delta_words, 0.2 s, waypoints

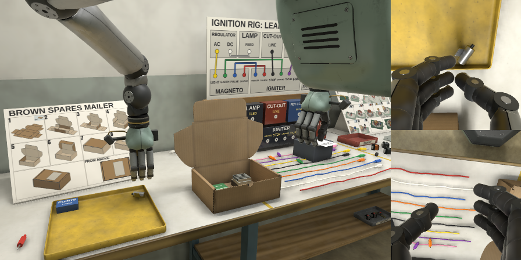R 369 238 813, 0 100 -1, -83 0 -56, 45, tips 0 -32 145, 23 31 147, 0 31 147, -23 31 147. L -162 328 749, -1 100 0, -30 0 95, 0, tips 0 8 142, 23 -9 145, 0 -10 145, -23 -9 145. Base. Camera 416, 0 25 97, 100 1 0

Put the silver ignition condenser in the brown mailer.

R right 0 tipaway 0 close 1t500500500i500500500m500500500r500500500 L left 8 down 8 away 5 tipnear 2 cw 14 open 35t500520503i500483501m500484501r500483501 B500500500
